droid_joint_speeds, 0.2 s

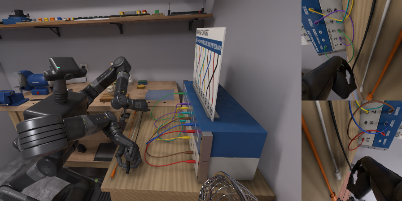R joints 142 34 -122 131 62 -106 65, 471 -263 31, 5 -81 -59, 100 7 0, 1, tips 18 36 106, 18 58 108, 7 45 62, -10 43 55, -22 42 51. L joints 142 24 -121 127 70 -106 70, 469 221 33, 3 81 -58, -100 4 1, 1, tips 17 -35 107, 18 -57 109, 7 -45 62, -10 -43 56, -22 -42 51. Torso joints 136. Base. Camera 612 -694 513, -9 91 -41, 100 8 -4

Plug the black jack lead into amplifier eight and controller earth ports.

[0.38, 0.22, 0.24, -0.07, 0.22, 0.28, -0.89, 1.00, -0.002, -0.023, 0.013, -0.003, 0.020, 0.015, 0.000, 0.005, -0.005, 0.000, 0.000, 0.000, 0.000, 0.000, 0.000, 0.40, 0.22, 0.19, -0.04, 0.14, 0.32, -0.88, 1.00, -0.002, 0.021, 0.013, -0.006, -0.019, 0.013, 0.000, 0.000, -0.005, 0.000, 0.000, 0.000, 0.000, 0.000, 0.000, -0.002, 0.000, 0.000, 0.00]
